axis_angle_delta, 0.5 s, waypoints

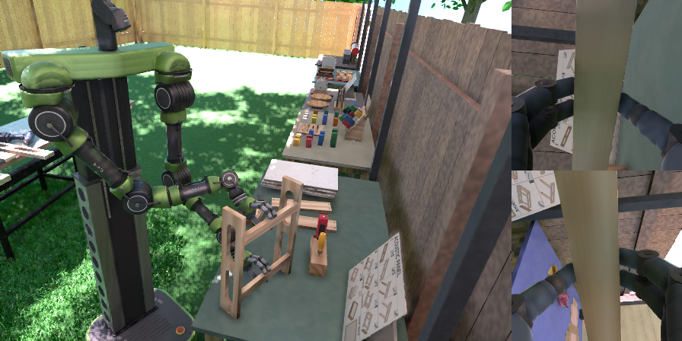R 589 257 1141, 100 -1 0, 0 0 100, 31, tips 0 -24 144, 12 24 145, -12 24 146. L 590 256 881, 100 0 0, 0 0 -100, 31, tips 0 24 143, 12 -24 146, -12 -24 146. Base. Camera 1206 -550 1867, -58 67 -46, 73 68 6

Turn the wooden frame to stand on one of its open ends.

right position: 0.0 -0.1 -0.3; rotation: 0.67 0.68 0.28 0.2; gripper: 1.6; thumb: 0.0 3.8 -2.1; index: 0.0 -3.4 -1.5; middle: 0.0 -3.4 -1.5
left position: -0.1 0.0 -0.4; rotation: 0.69 0.69 -0.19 0.2; gripper: 1.6; thumb: 0.0 -3.8 -2.0; index: 0.0 3.5 -1.7; middle: 0.0 3.4 -1.5
base: 0.0 0.0 0.0
